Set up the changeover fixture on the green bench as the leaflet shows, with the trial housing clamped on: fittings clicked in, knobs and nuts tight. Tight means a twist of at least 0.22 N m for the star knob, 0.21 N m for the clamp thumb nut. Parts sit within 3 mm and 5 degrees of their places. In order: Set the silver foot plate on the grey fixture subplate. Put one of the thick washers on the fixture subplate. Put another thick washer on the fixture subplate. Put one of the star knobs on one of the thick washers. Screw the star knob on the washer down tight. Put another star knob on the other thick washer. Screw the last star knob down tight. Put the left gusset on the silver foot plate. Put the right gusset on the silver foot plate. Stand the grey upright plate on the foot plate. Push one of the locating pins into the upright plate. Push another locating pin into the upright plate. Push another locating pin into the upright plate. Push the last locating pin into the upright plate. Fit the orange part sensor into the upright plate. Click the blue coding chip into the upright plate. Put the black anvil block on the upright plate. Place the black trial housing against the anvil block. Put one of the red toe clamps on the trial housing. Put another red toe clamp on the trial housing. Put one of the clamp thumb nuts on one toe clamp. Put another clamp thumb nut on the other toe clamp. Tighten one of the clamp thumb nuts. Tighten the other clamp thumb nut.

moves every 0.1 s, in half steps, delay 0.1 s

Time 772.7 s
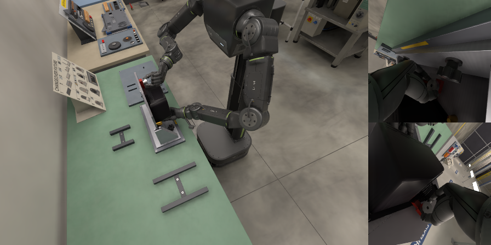C555 R444630401407500462537516408014t512520604i515556605m506537557r492533551l483533547e461634510 L450684385408491462535439429013t514479604i513443605m506463557r491466551l483467546e556642350

R503498502390500458500t503522493m500500498r500500498l500500498 L503502502390492451500t499479493i503520493m500500498r500500498l500500498
R504500505402500462500m500500498r500500498 L503502502401492457500e412486513
R505502506420500470500t502522493i500482493l500501498e702598437 L504500501418494464500
R504506505435502474500t502520494i500484494m500501498r500501498e647558442 L504498501430494470500m500499498r500499498l500499499
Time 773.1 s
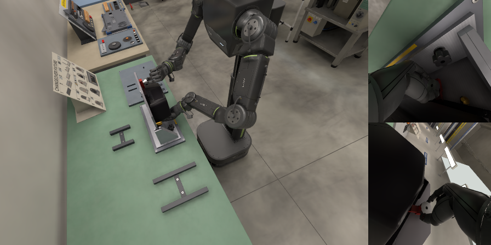C555 R443629401407500462534454418014t514519605i515555605m506537554r492533549l482533544e486654510 L450684385408492463518404477013t515479604i513443605m506463555r492466549l482467544e542637348

R503506502445502478500t501518495i500487496 L502498501441494476500
R503504502463500486500t501516496i502488497l500501499 L500498503460494484500
Rt502514497r500501499
Rt503512498i502488497
